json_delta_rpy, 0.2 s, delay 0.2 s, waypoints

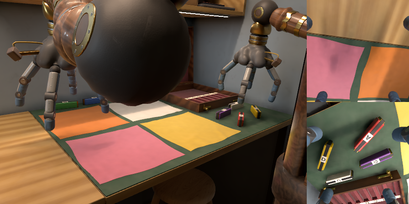R 408 -262 113, 14 -3 -99, 82 57 10, 161, tips 0 -91 179, 89 0 179, 0 89 179, -89 0 179. L 438 385 128, 14 2 -99, 40 91 8, 195, tips 0 110 179, 110 0 179, 0 -110 179, -110 0 179. Base. Camera -223 471 324, 85 -46 -28, -47 -88 3

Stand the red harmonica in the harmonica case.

{"right": {"position": {"x": -3.3, "y": 5.3, "z": -3.7}, "rotation": {"roll": -0.1, "pitch": 0.1, "yaw": -5.8}, "grip": 0.75, "thumb": {"thumb_x": 0.0, "thumb_y": 7.6, "thumb_z": 0.0}, "index": {"index_x": -8.0, "index_y": 0.0, "index_z": 0.0}, "middle": {"middle_x": 0.0, "middle_y": -8.0, "middle_z": 0.0}, "ring": {"ring_x": 8.0, "ring_y": 0.0, "ring_z": 0.0}}, "left": {"position": {"x": 0.1, "y": 0.4, "z": -0.2}, "rotation": {"roll": 0.2, "pitch": 0.0, "yaw": 0.9}}, "base": {"forward": -0.8, "left": 0.6, "turn_left": 0.0}}
